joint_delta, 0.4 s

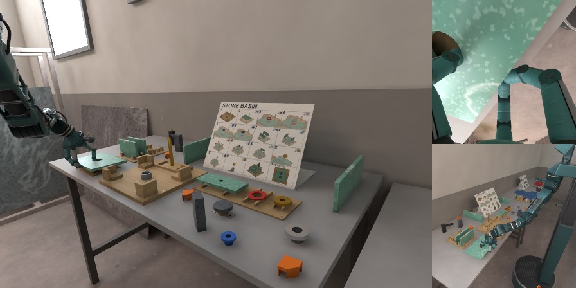R joints -59 40 53 -38 -76 -111, 422 427 35, 3 0 -100, -99 11 -3, 36, tips 0 -63 151, 7 4 141, -7 4 141. Torso joints 690. Base. Camera -74 -698 383, 78 57 -26, 58 -81 -7

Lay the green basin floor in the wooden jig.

R500500501506498498485t500566476i477487479m523486478 B500500500
